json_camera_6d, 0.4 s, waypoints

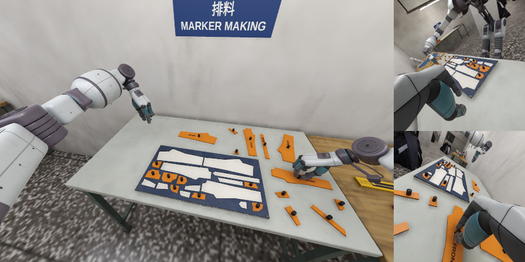R 497 212 647, -7 75 66, -90 -34 29, 1, tips 21 42 153, 24 72 155, 9 55 88. L -286 -68 763, 6 81 59, -80 -32 51, 13, tips 21 -35 154, 23 -81 155, 9 -54 92. Base. Camera 603, 0 -78 -63
{"right": {"position": [0.497, 0.212, 0.647], "rotation": [-0.439, 0.567, -0.697, -0.896, -0.337, 0.291], "gripper": 0.001, "thumb": [0.021, 0.042, 0.153], "index": [0.024, 0.072, 0.155], "middle": [0.009, 0.055, 0.088]}, "left": {"position": [-0.286, -0.068, 0.763], "rotation": [-0.600, 0.500, -0.625, -0.798, -0.319, 0.511], "gripper": 0.013, "thumb": [0.021, -0.035, 0.154], "index": [0.023, -0.081, 0.155], "middle": [0.009, -0.054, 0.092]}, "base": [0.000, 0.000, 0.000]}

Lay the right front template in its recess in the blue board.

{"right": {"position": [0.480, 0.185, 0.622], "rotation": [-0.432, 0.569, -0.700, -0.899, -0.333, 0.285], "gripper": 0.000, "thumb": [0.022, 0.049, 0.151], "index": [0.025, 0.065, 0.153], "middle": [0.009, 0.055, 0.082]}, "left": {"position": [-0.286, -0.067, 0.763], "rotation": [-0.600, 0.500, -0.625, -0.798, -0.319, 0.511], "gripper": 0.013, "thumb": [0.021, -0.035, 0.154], "index": [0.023, -0.081, 0.155], "middle": [0.008, -0.054, 0.092]}, "base": [0.000, 0.000, 0.000]}
